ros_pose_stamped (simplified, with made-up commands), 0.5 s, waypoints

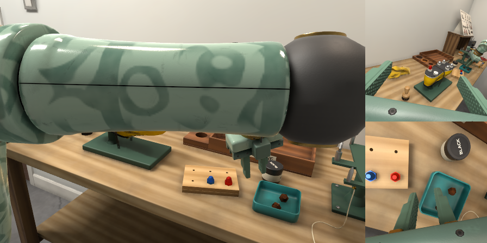R 552 -384 845, 31 -3 -95, 69 -68 25, 28. L 349 336 1054, 75 -65 -7, -65 -76 -1, 110. Base. Camera -1 -551 1189, 76 52 -38, 57 -82 3
right_pose: {position: {x: 0.5519, y: -0.3844, z: 0.8446}, orientation: {x: 0.905, y: 0.395, z: 0.139, w: 0.075}}
right_gripper: {position: 0.0278}
left_pose: {position: {x: 0.3486, y: 0.3363, z: 1.0545}, orientation: {x: 0.685, y: -0.258, z: 0.640, w: 0.235}}
left_gripper: {position: 0.1100}
base: {forward: 0.0000, left: 0.0000, turn_left: 0.000}

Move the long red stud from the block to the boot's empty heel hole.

right_pose: {position: {x: 0.5521, y: -0.3274, z: 0.8396}, orientation: {x: 0.718, y: 0.696, z: 0.010, w: 0.010}}
left_pose: {position: {x: 0.3484, y: 0.3365, z: 1.0548}, orientation: {x: 0.684, y: -0.259, z: 0.640, w: 0.235}}
base: {forward: -0.0001, left: 0.0001, turn_left: 0.000}
